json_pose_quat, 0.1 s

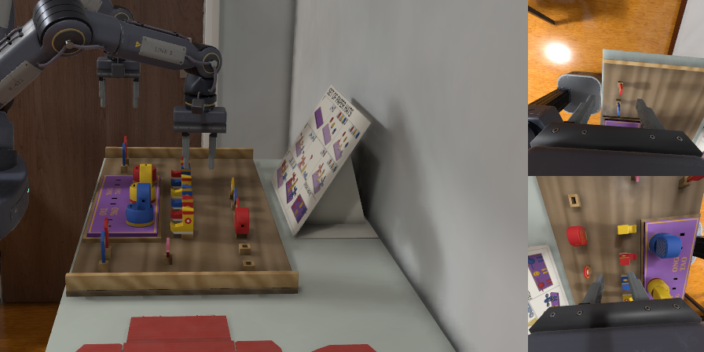R 572 -98 155, -1 0 -100, -100 0 1, 42. L 372 365 183, 0 0 -100, 100 0 0, 74. Base. Camera 515 -1694 631, 12 95 -30, 99 -11 4
{"right": {"position": [0.572, -0.098, 0.155], "rotation": [0.003, 0.707, -0.708, -0.003], "gripper": 0.042}, "left": {"position": [0.372, 0.365, 0.183], "rotation": [0.002, -0.708, -0.707, 0.001], "gripper": 0.074}, "base": [0.000, 0.000, 0.000]}

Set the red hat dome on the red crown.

{"right": {"position": [0.619, -0.140, 0.144], "rotation": [0.002, 0.706, -0.708, 0.000]}}
